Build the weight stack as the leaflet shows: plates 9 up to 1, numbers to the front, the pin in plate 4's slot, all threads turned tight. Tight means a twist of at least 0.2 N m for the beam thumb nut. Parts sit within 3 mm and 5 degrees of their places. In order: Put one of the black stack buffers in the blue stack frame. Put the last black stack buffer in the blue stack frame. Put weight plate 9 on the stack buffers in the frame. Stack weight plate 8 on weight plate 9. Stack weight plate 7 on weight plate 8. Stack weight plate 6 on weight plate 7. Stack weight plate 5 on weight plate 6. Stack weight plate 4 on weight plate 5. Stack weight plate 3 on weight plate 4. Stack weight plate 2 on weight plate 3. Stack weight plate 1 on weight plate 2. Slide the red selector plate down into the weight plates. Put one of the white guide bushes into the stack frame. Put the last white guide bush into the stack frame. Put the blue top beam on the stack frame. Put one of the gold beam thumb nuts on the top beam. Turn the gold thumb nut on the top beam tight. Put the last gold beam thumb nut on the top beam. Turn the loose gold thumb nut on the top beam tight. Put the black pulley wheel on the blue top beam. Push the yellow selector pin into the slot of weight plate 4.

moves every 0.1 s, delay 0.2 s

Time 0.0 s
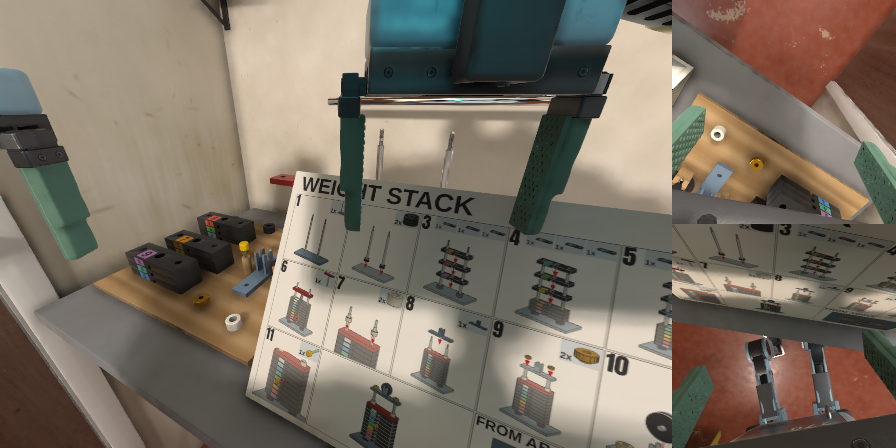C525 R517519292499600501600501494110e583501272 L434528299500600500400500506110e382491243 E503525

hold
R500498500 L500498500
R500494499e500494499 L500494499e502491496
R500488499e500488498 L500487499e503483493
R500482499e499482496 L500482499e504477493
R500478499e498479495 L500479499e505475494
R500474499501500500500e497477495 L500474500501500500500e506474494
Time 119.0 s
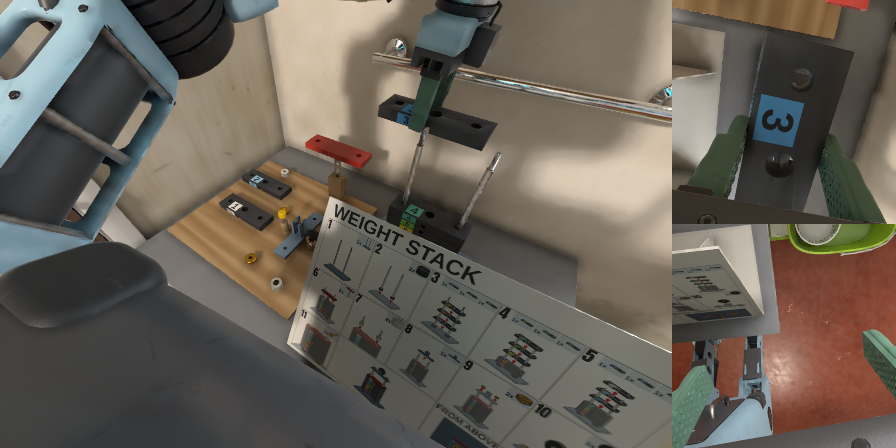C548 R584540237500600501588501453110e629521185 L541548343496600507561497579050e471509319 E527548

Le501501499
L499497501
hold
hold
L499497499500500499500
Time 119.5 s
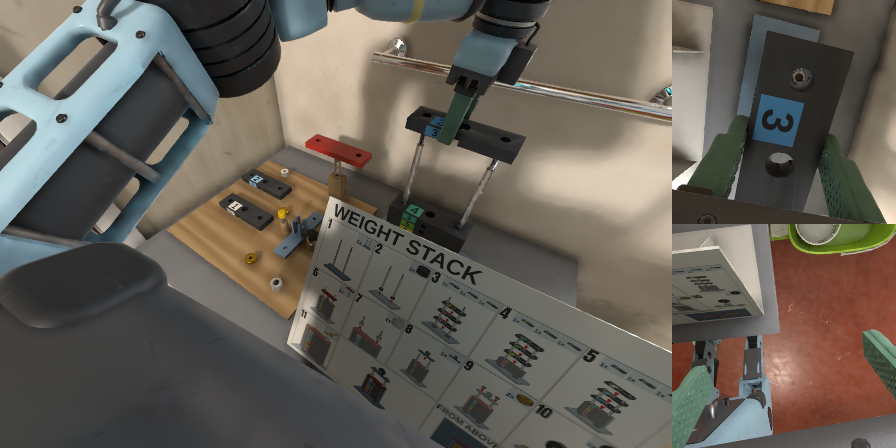C548 R584540237500600501588501453110e629521185 L545551343496600507561497579050e475510318 E527548

L499497499
L500497500
L501498500
L502502499
L501509499
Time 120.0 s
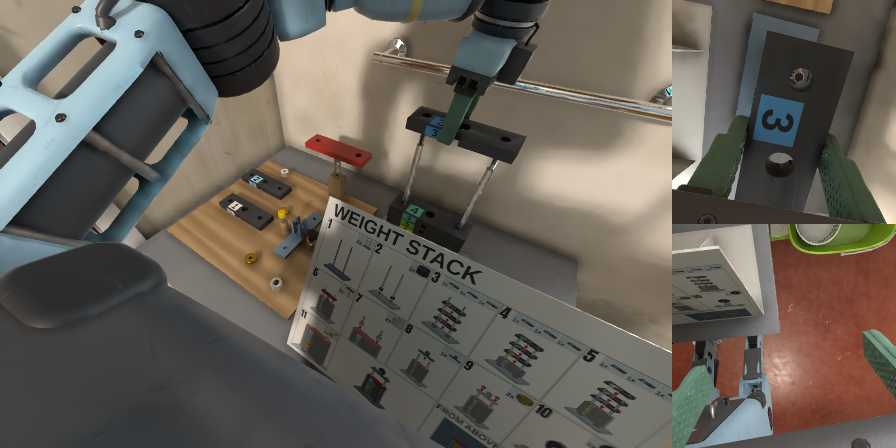C548 R584540237500600501588501453110e629521185 L545551343496600507561496579050e475510318 E527548

L500514499
L499515500
L499515500
L499517499e496507505
L500522499e495509505
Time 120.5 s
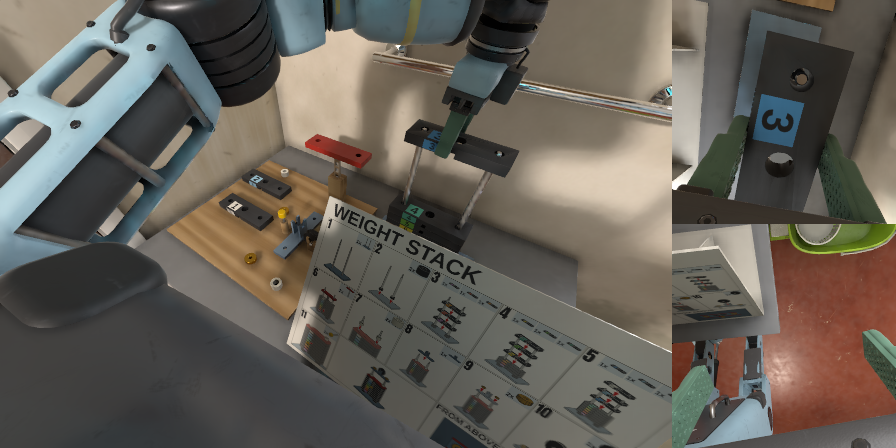C548 R584540237500600501588501453110e629521185 L545560343496600507561496580050e473514320 E527548

L500530499e497512506
L500537500e497516507
L500540500e498519507
L500539499e499518506
L500539499e499519505
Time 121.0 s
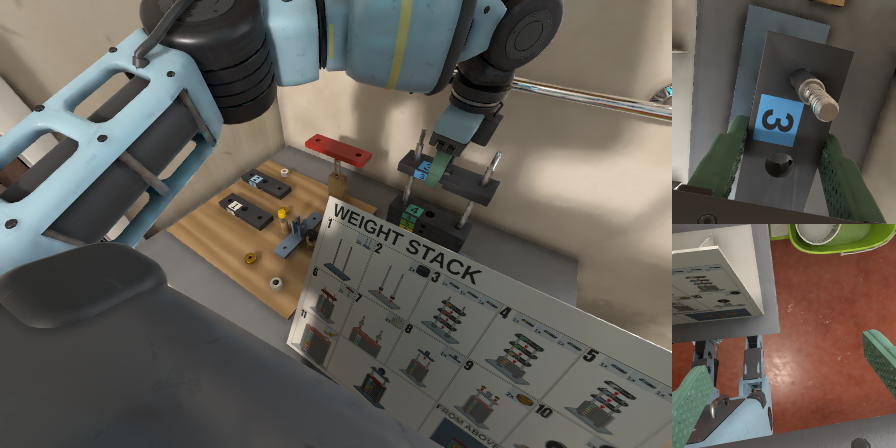C548 R584540237500600501588501453110e629521185 L546576343496600507561496579050e472522324 E527548

L500531499e500516504
L500520500e500510502
L499510500e500504501
L500501500500501499500
hold
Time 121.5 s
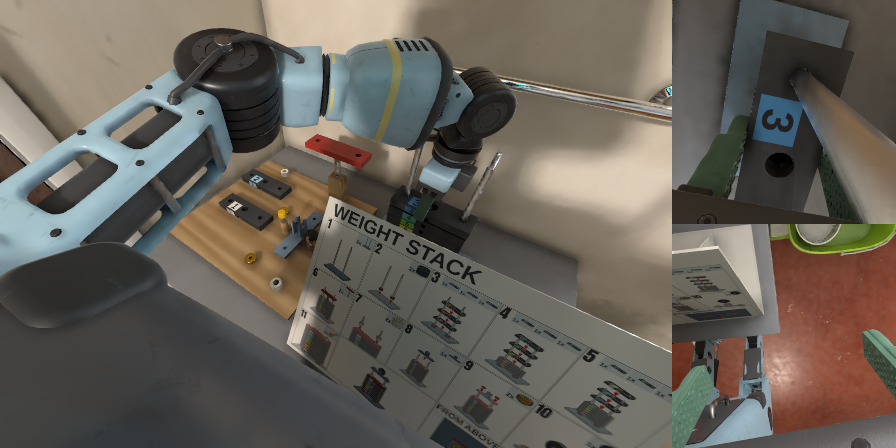C548 R584540237500600501588501453110e629521185 L546594343496600507560496580049e472530326 E527548

hold
L500504500501500499518
hold
L500501500
hold
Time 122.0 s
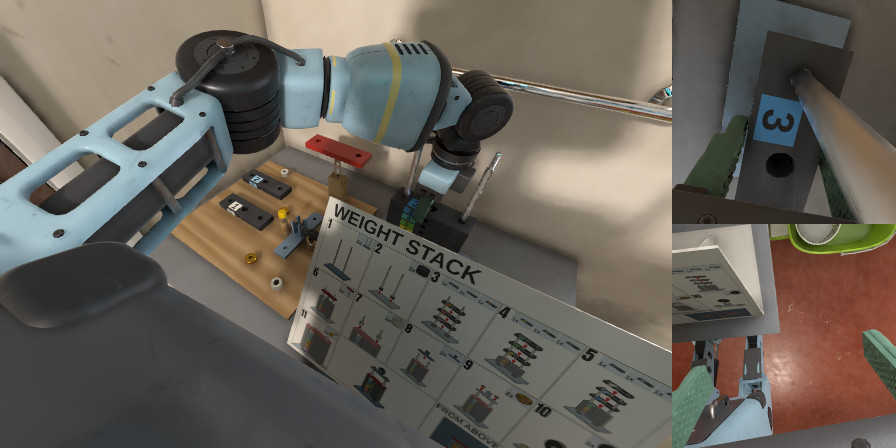C548 R584540237500600501588501453110e629521185 L546595343497600507560496580067e472530326 E527548

L500498500
L500492500
L500482500
L500465500
L500451500e501475494
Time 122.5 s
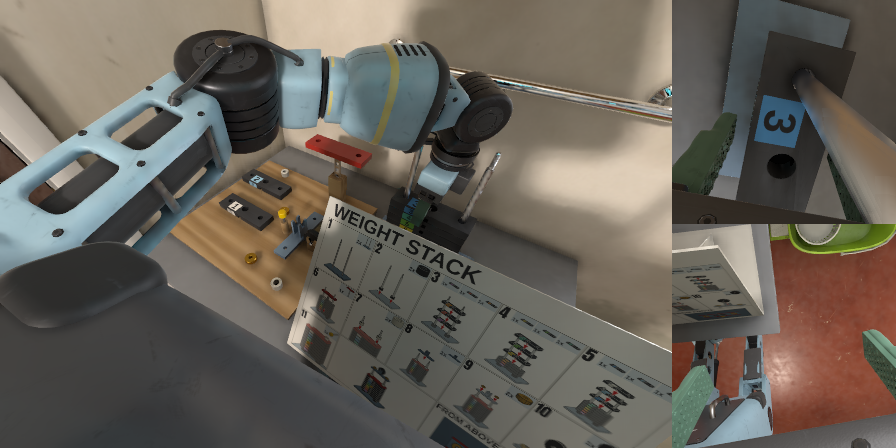C548 R584540237500600501588501453110e629521185 L546591343497600508561496579068e472528326 E527548

L500443500e502471491
L500443499e504474490
L501443499e508475488
L498447502e505476487
L483465511
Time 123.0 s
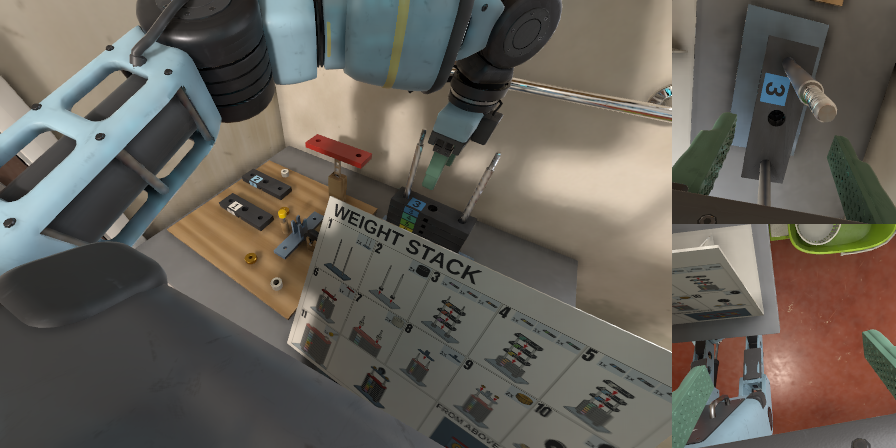C548 R584540237500600501588501453110e629521185 L546565343497600508561496579068e473515321 E527548

L465487521
L452499529499499501500
L448501532
L447503533499499501500e458503512
L448505532e459503509
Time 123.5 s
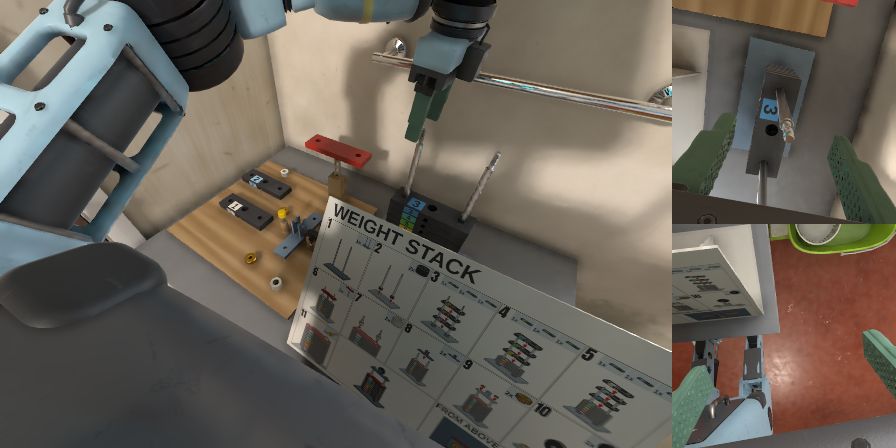C548 R584540237500600501588501453110e629521185 L530552353497600507560496580068e458512325 E527548

L448510532e460507508
L449517532499499501500e463510506
L450522531
L452525530499499500500
L453529529499499501500
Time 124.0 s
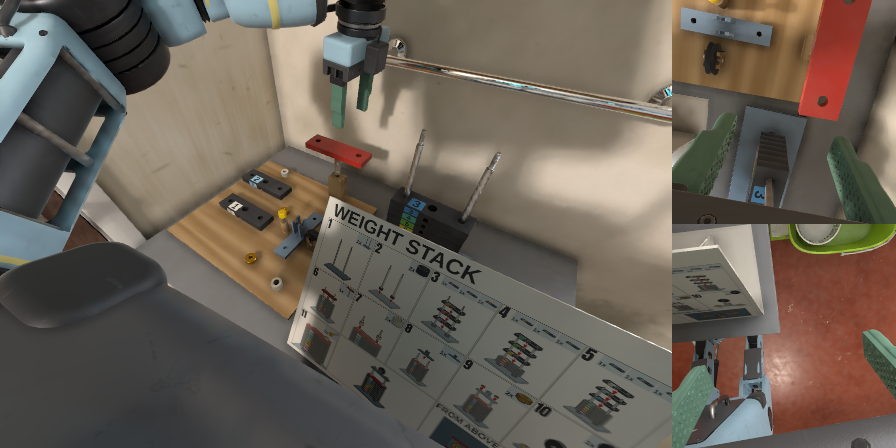C548 R584540237500600501588501453110e629521185 L502558371496600506559498581068e437516330 E527548

L454532528
L456534527500499500500e477517502
L456534528500499500500e480515500
L457534527e485515501
L457535527
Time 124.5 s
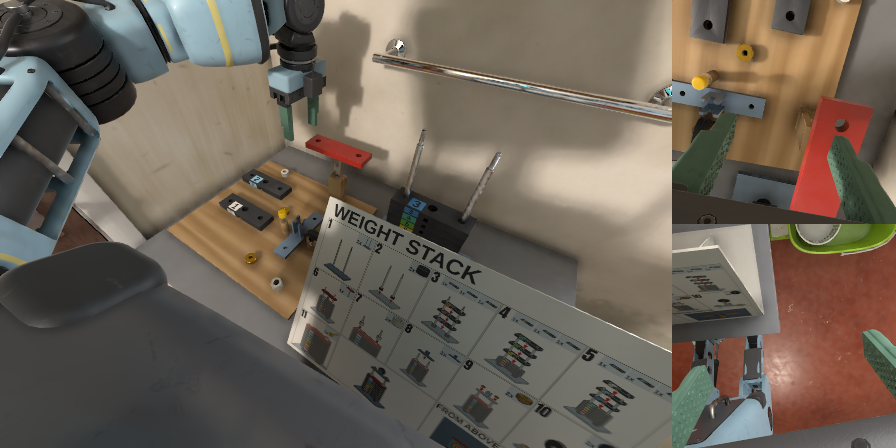C548 R584540237500600501588501453110e629521185 L474577388495600504558499582068e423526331 E527548

L457536527
L458539526
L461541525
L466543523
L477539516
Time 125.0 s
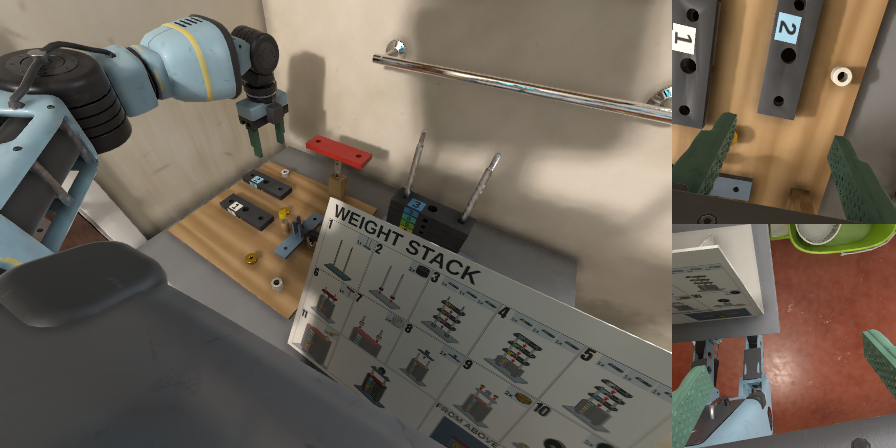C548 R584540237500600501588501453110e629521185 L454596402495600504558500582068e419538332 E527548

L488531509
L496517504
L499506501
hold
hold
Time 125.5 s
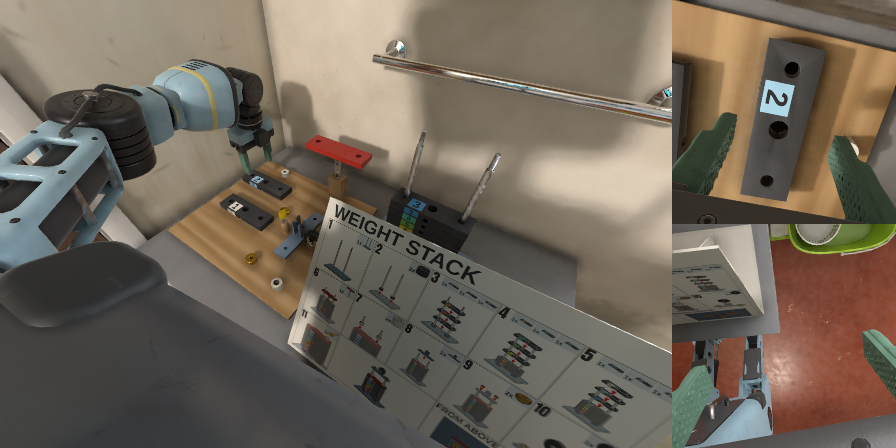C548 R584540237500600501588501453110e629521185 L444612408494600505558499582068e422546333 E527548

L501516499500499500500e503504502
L502532498
L502537499
L501531500500500500500
L500520499
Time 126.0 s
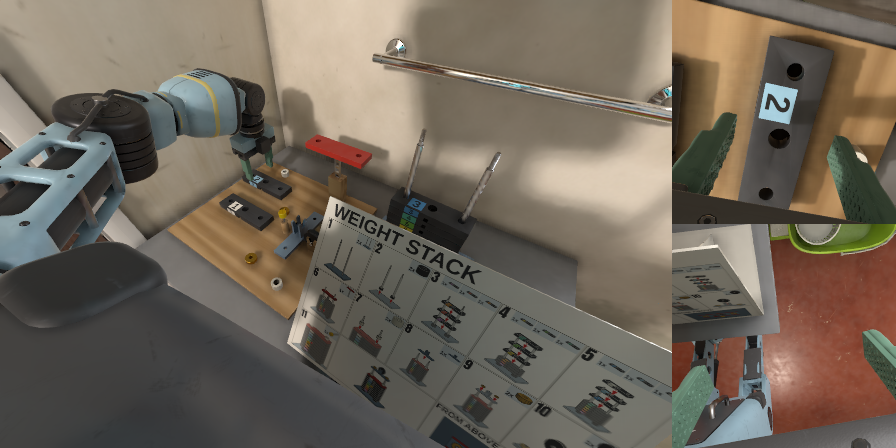C548 R584540237500600501588501453110e629521185 L445622407494600504557500582068e424550333 E527548

hold
hold
hold
L500500501500500500460
L500500501500500500460
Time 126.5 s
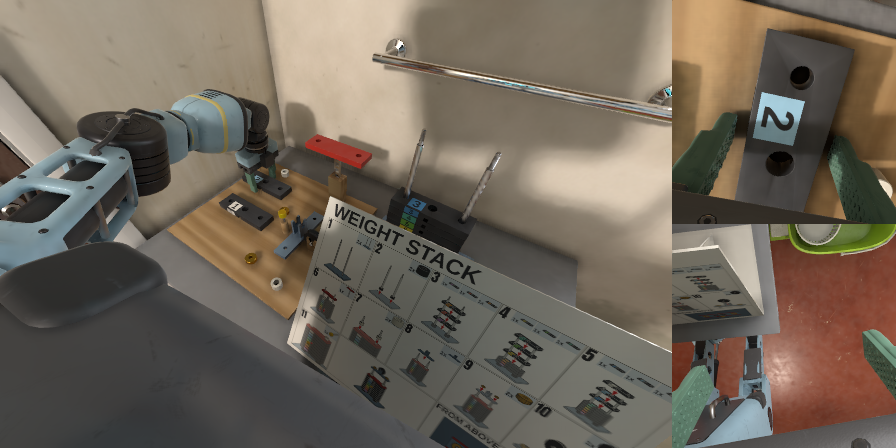C548 R584540237500600501588501453110e629521185 L445627407494600504557500582068e425553333 E527548

L500500500500500500460
L500500500500500500460
L500498500500500500490
L500486500500500500490
L500470499500500500490
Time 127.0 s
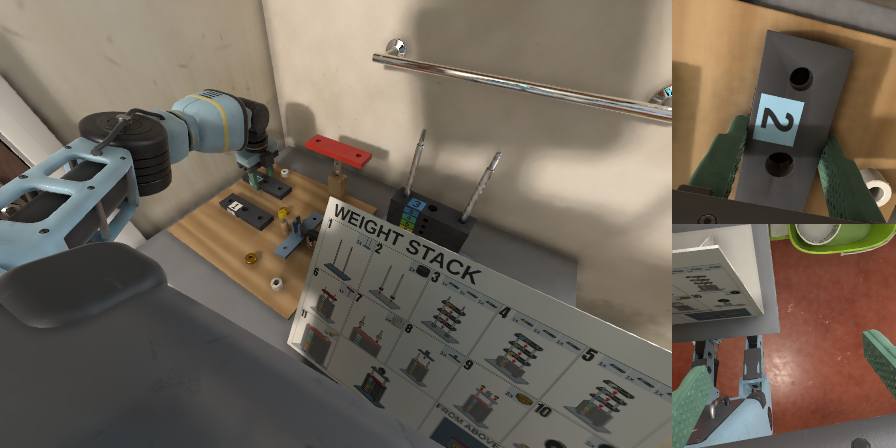C548 R584540237500600501588501453110e629521185 L445627407494600504557500582050e426553333 E527548

L504455498
L508448494e489471499
L514444491e491469498
L518442488e492472497
L522442486e497474498
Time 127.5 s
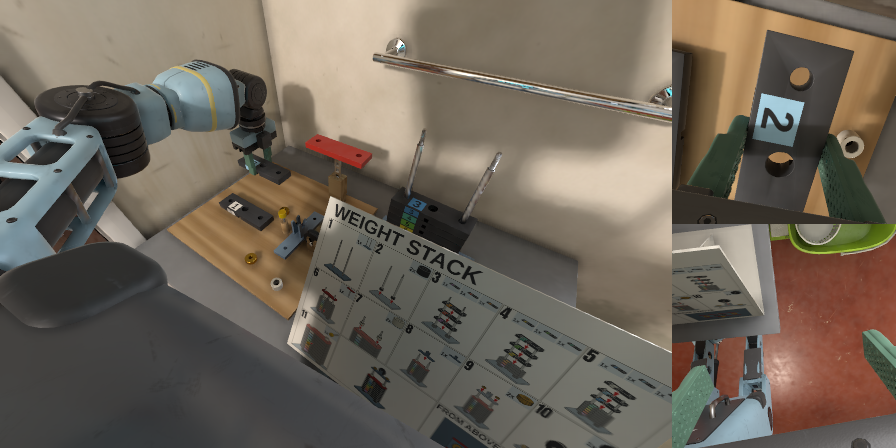C548 R584540237500600501588501453110e629521185 L448606405494600504557500582050e420541332 E527548

L523442485e501472497
L525442484e504474497
L527443483e507475498
L528446482e512475497
L530444482e514473495
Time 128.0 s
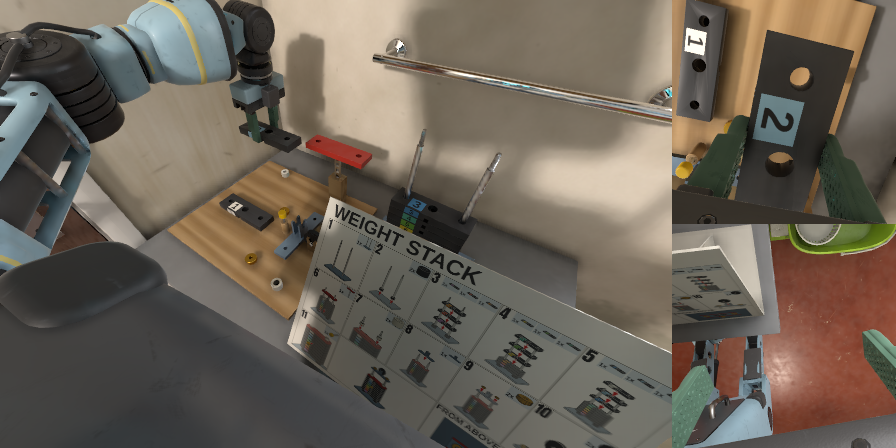C548 R584540237500600501588501453110e629521185 L460577397494600504557500582050e420527331 E527548

L533449479501501499500e515475496
L537454477e517478496
L542463474500501500500e522482496
L545469472500501500500e525484497
L548476470500501499500e525487497
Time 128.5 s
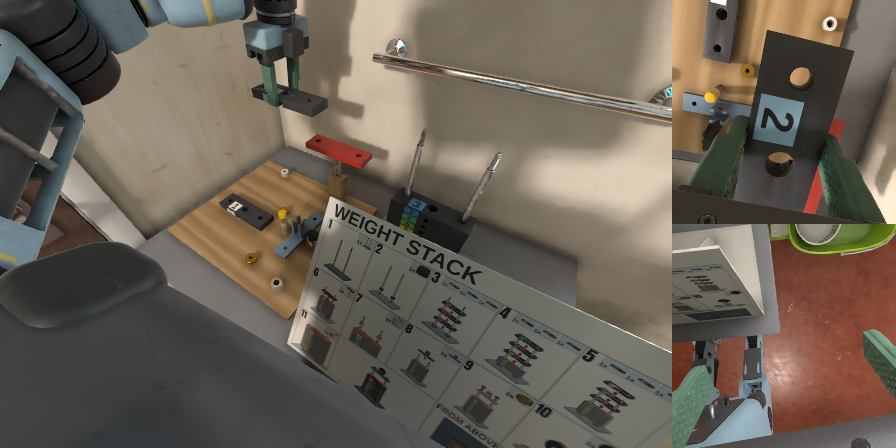C548 R584540237500600501588501453110e629521185 L481551384494600505558499581050e429515329 E527548

L550483468501501499500e525488496
L551491467e527491496
L551495468500501499500e530493496
L551496468500502499500e533494495
L551497468e536495493
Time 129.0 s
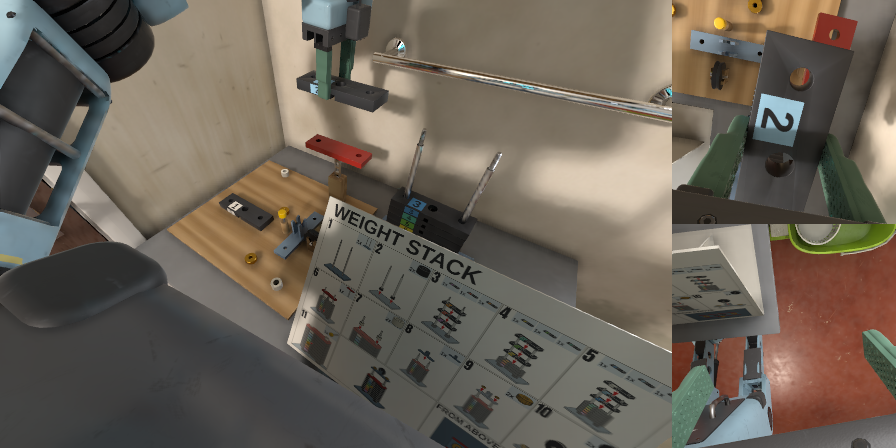C548 R584540237500600501588501453110e629521185 L508546366495600506559498580050e444510327 E527548

L552497468e538495490
L551498468501501499500e540498490
L551501468e540499487
L548504469e540501485
L537507476e531503488
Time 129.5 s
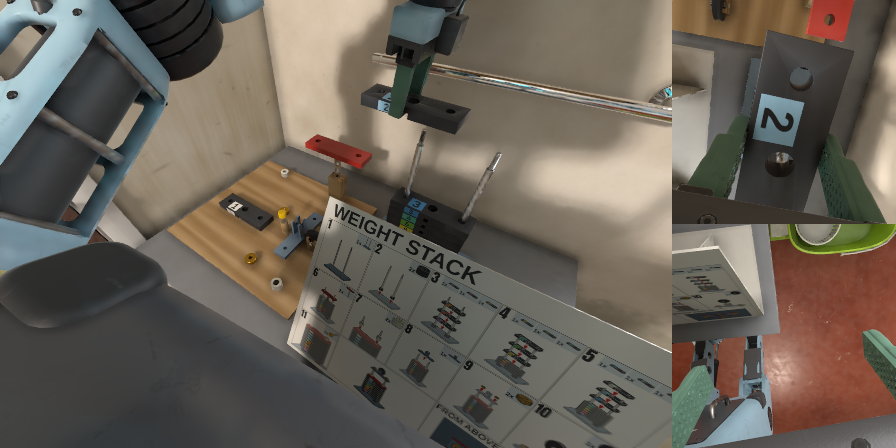C548 R584540237500600501588501453110e629521185 L533547351496600507561497579050e465509322 E527548

L525509484e519505492
L511505493e510503497
Le503500499
hold
hold
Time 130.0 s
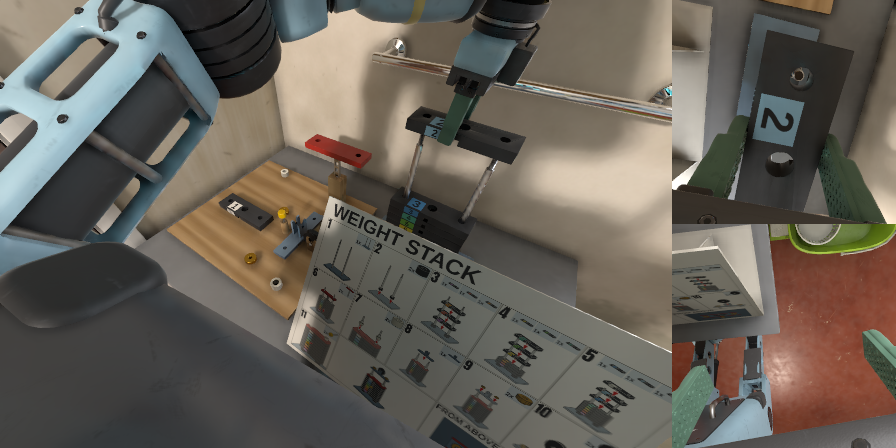C548 R584540237500600501588501453110e629521185 L545551343496600507561497579050e475510318 E527548

hold
hold
hold
L499496499
hold
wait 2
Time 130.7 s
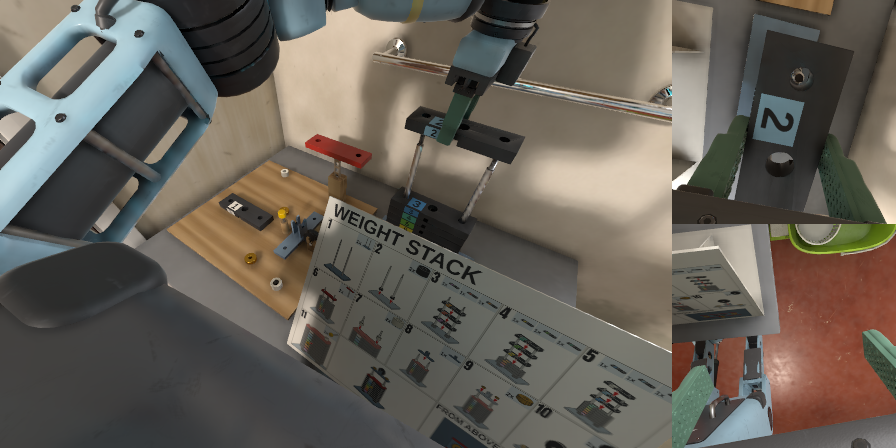C548 R584540237500600501588501453110e629521185 L545551343496600507561497579050e474510318 E527548

L501498499
L502499499500500499500
L502506499
L500512499
L499515499
L500515500
L500516499
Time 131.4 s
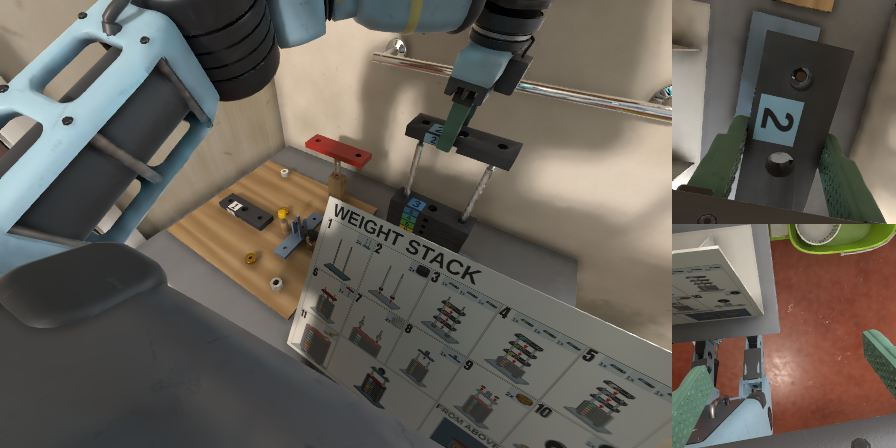C548 R584540237500600501588501453110e629521185 L545556343497600508561496579050e473513320 E527548

L500519499e497506504
L500530499e497511506
L500543500e497520509
L499550500e497523509
L499547500e499523508
